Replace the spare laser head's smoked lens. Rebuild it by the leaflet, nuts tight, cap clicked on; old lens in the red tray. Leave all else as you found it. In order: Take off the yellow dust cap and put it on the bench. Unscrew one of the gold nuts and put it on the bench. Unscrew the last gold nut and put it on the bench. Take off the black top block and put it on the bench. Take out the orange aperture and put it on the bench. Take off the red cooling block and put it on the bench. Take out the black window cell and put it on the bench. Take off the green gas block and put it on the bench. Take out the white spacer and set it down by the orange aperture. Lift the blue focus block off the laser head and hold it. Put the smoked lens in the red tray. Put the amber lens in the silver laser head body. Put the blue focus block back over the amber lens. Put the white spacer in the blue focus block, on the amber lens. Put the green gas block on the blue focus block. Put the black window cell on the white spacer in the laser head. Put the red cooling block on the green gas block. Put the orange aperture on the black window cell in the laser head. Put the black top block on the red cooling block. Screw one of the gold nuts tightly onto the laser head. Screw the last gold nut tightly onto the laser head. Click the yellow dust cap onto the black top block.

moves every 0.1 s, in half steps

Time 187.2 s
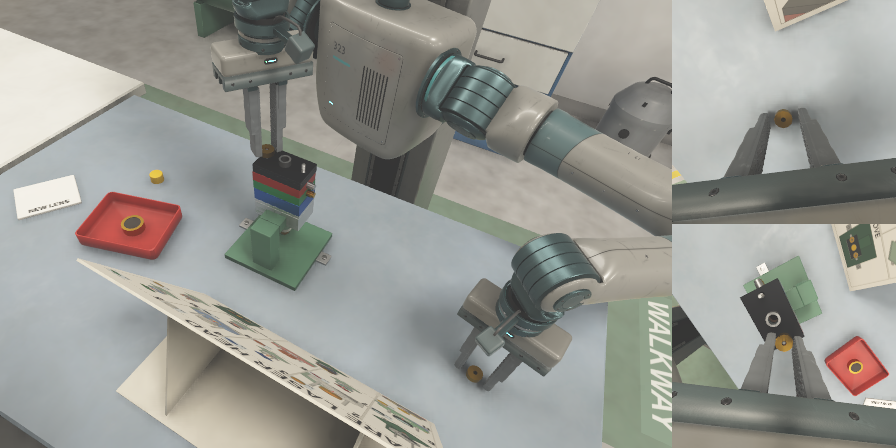C547 R481612393500600501409500459024e426531457 L568662326500600501424500565040e648604352

R501498502498646501500
R501498502498646501500e568438527
R499498503500646500500
R499498503500646500500
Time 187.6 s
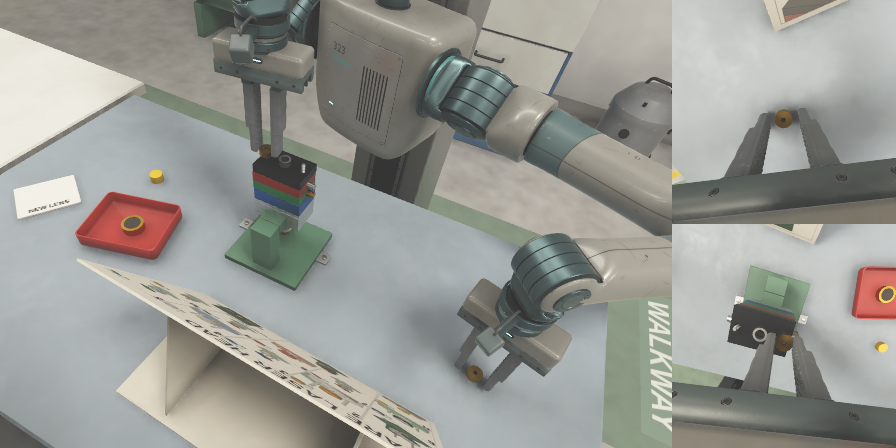C547 R481612393500600500408500540024e437521462 L568662326500600501424500565040e648604352

R499498503500646500500e590444522
R499498503499644503500
R499498503499644503500
R499496503499624503500
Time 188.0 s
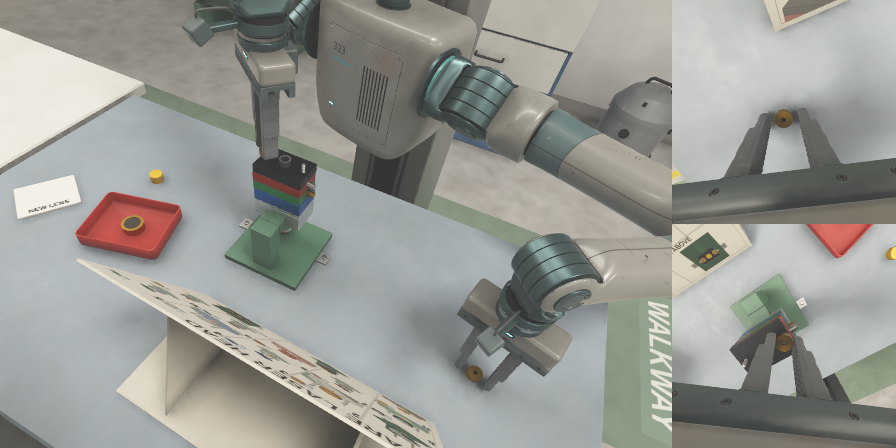C547 R481612393501600500468500595024e451512466 L568662326500600501424500565040e648604352

R499496503501580502500
R499496503500538500500
hold
R499496503500502500500
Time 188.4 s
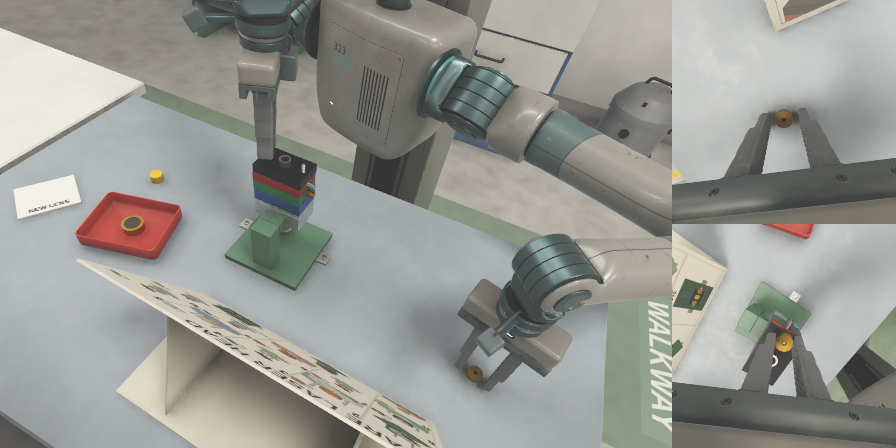C547 R481612393500600500504500600024e458509467 L569662326500600501424500565040e648604352

hold
R499496503500494500510
R499496503500458500507e449522486
R499498503500412500500
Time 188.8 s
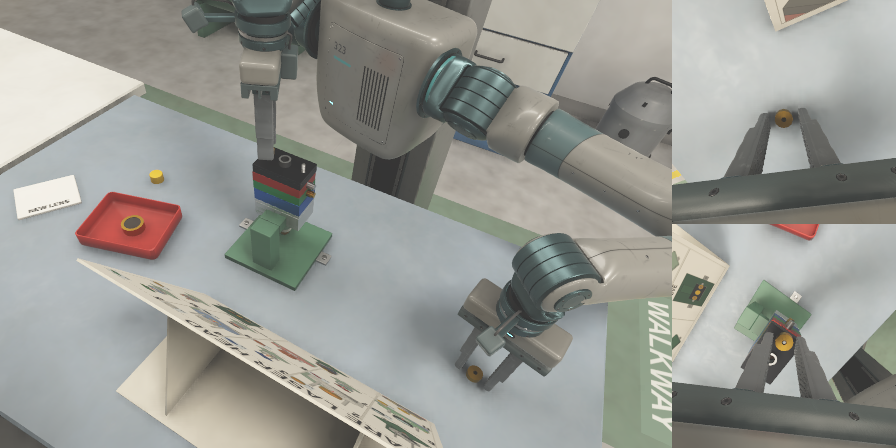C547 R481612393500600500492500600031e457509467 L569662326500600501424499565040e648604352

R499500503500376500500
R497500504500360500500
R501498502498356501500
R502498504498356501500
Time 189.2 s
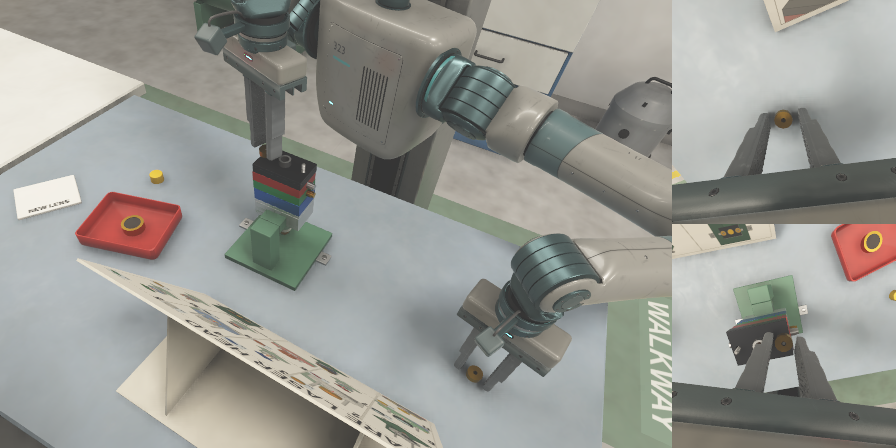C547 R480612393500600500431500572031e441518463 L568662326500600501424500565040e648604352

R502498504500356500500
R499500503500356500500
R498500501500356500500e440566466
R499500503500354500500
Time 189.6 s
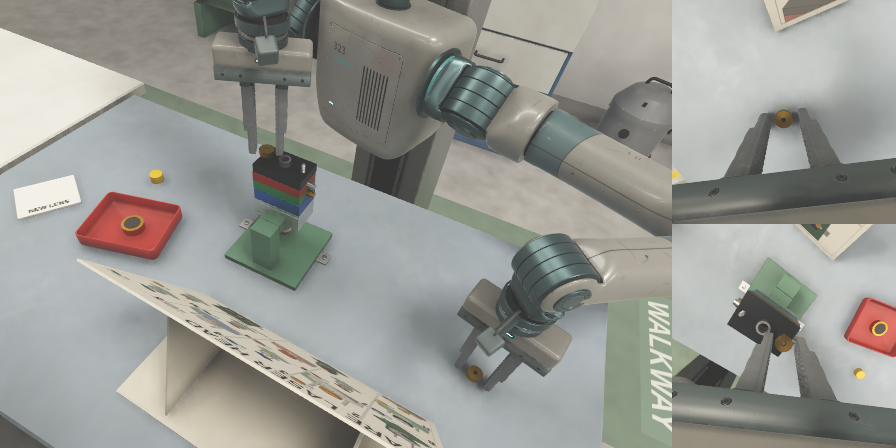C547 R480612393500600500401500487031e428529458 L568662326500600501424500565040e648604352

R500498504500354500500
R502498504500354500500e457566465
R499500503500356500500
R499500503500356500500
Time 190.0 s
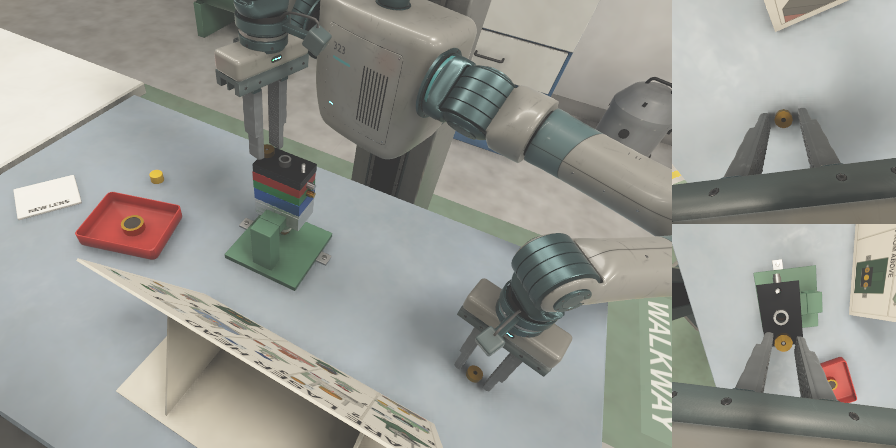C547 R481612393500600500443500418031e421539453 L568662326500600501424500565040e648604352

R500500504500360500500e473562466
R500498504501362502500e484546475
R502498504501362502500e489540476
R502498504501360502500
